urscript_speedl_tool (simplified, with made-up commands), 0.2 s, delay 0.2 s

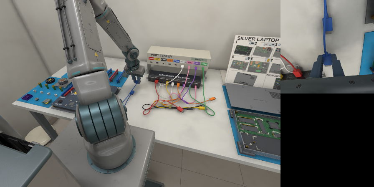R -34 500 715, 10 96 24, -93 0 38, 19. Base. Camera 550, -2 64 77, 100 3 0

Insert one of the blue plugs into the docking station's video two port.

speedl(in_tool([-0.084, -0.250, 0.052, -0.05, 0.01, -0.14]), a=5)
rq_move(255)
set_base([0.000, 0.000, 0.00])
